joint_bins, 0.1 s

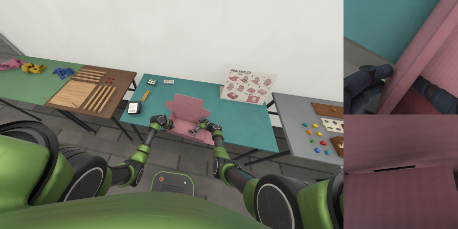R joints 7 13 51 76 -38 149, 584 -107 823, 11 79 -60, -99 16 3, 108, tips 0 -63 145, 12 63 146, -12 62 147. L joints -9 1 85 36 -64 107, 510 100 844, 11 4 -99, 34 -94 0, 25, tips 0 21 143, 12 -17 145, -12 -26 146. Torso joints 757. Base. Camera 98 9 1748, 53 7 -85, 14 -99 0

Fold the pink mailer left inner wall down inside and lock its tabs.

128 128 128 128 128 128 229 128 128 128 128 128 128 128 128 128 129 128 127 132 128 112 17 128 129 129 128 128 128 128 128 128 128 128 128 128
